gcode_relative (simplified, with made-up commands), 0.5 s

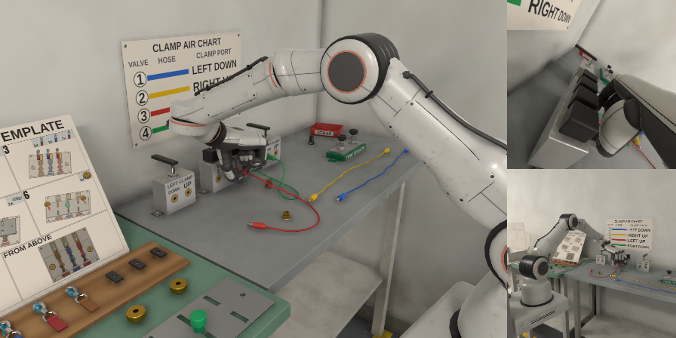R 759 -69 28, 4 -28 -96, 5 -96 28, 0, tips 24 52 154, 26 78 156, 9 64 89, -14 61 80, -31 60 72. Base. Camera -45 627 479, 69 -62 -38, -67 -74 0

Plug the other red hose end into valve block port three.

G91 G1 X15.8 Y4.3 Z1.0
M100 (thumb) -2.5 -1.4 1.0
M100 (base) -0.4 -0.1 0.0
